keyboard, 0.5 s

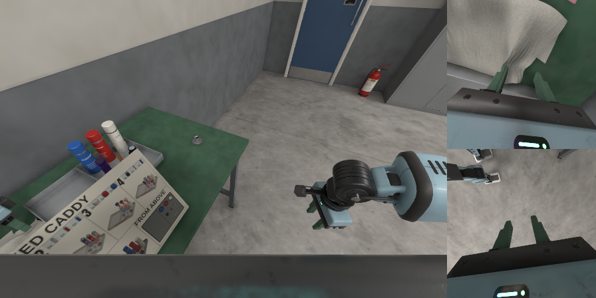R 279 518 208, 0 100 2, -1 -2 100, 39. L -709 600 218, 2 100 -1, -94 2 34, 55. Base. Head 0 46. Camera 640, 0 72 70, 100 0 0

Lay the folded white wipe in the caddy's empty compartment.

L> d16 r11 s8 q4 j1 z15
